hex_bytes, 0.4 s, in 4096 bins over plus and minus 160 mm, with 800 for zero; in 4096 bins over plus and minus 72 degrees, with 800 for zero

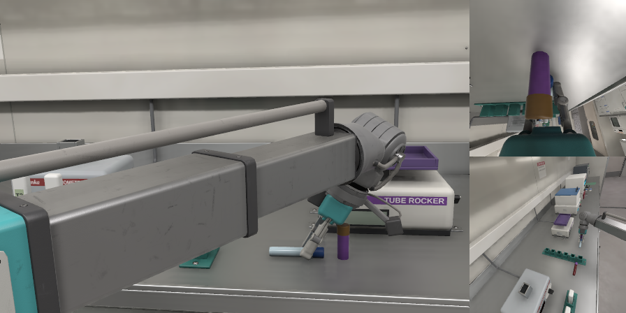R 103 321 743, -49 87 9, -17 0 -98, 15. Camera 1237, -1 22 97, 100 4 0

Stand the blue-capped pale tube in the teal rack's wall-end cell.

73F7FB6A9800800800D69
